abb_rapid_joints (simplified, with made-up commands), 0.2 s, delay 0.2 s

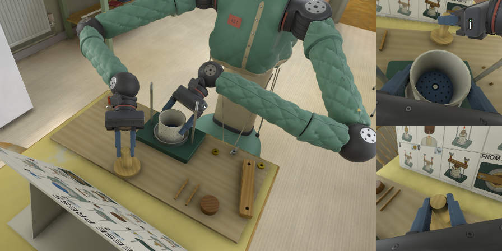R joints 68 40 -72 105 -135 44 34, 900 -40 86, 68 53 -51, 61 -79 0, 28. L joints 69 37 -78 129 -157 83 74, 718 2 84, 79 -20 -57, -24 -97 0, 88. Torso joints 551. Base. Camera 1281 327 704, -65 -31 -69, -50 86 9
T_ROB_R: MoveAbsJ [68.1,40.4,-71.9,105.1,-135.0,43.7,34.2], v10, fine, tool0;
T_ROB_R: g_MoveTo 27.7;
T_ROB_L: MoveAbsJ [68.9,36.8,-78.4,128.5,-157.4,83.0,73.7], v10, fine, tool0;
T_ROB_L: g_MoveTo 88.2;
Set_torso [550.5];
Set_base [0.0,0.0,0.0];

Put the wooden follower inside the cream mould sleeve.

T_ROB_R: MoveAbsJ [68.1,40.4,-71.9,105.0,-135.0,43.7,34.1], v10, fine, tool0;
T_ROB_R: g_MoveTo 21.6;
T_ROB_L: MoveAbsJ [68.9,36.8,-78.4,128.5,-157.3,82.9,73.6], v10, fine, tool0;
T_ROB_L: g_MoveTo 103.2;
Set_base [0.0,0.1,0.0];
